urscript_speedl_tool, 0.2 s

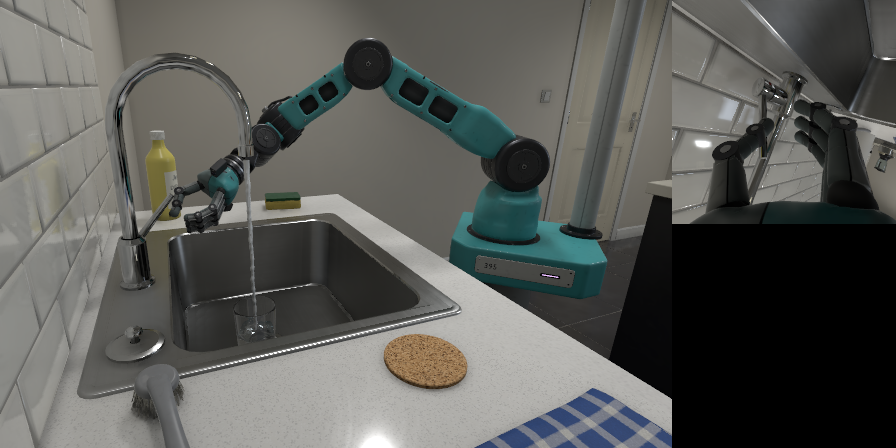R -274 226 707, -50 47 -73, 85 41 -32, 21, tips 0 -18 121, 19 17 123, 0 17 123, -19 17 123. Camera 1226, 0 32 95, 100 -2 0

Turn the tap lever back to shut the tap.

speedl(in_tool([-0.010, 0.039, 0.037, 0.00, 0.00, 0.00]), a=5)
rq_move(203)
set_thumb([0.000, 0.000, 0.000])
set_index([0.000, 0.000, 0.000])
set_middle([0.000, 0.000, 0.000])
set_ring([0.000, 0.000, 0.000])
